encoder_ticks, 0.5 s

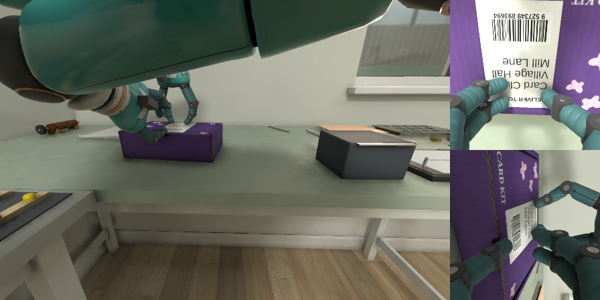R joints 115 -20 -83 61 15 -79 95, 441 378 899, 85 36 -39, 35 17 92, 21, tips 0 -22 146, 12 16 146, -12 16 147. L joints 88 90 -61 93 93 -83 -43, 537 425 888, 10 2 -99, -37 93 -2, 35, tips 0 26 146, 12 -26 147, -12 -25 147. Torso joints 396. Base. Head 31 19. Camera 176 47 964, 81 49 -33, 52 -85 0
3357,1822,1099,2744,2224,1144,3124,21,0,-22,146,12,16,146,-12,16,147,3052,3069,1351,3101,3108,1105,1562,35,0,26,146,12,-26,147,-12,-25,147,396,0,0,2048,2404,2266

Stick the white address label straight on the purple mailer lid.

3373,1855,1209,2784,2340,1092,3037,16,0,-18,145,12,15,147,-12,16,147,3044,3063,1343,3100,3096,1115,1565,41,0,28,146,12,-33,149,-12,-26,146,395,0,0,2048,2404,2266
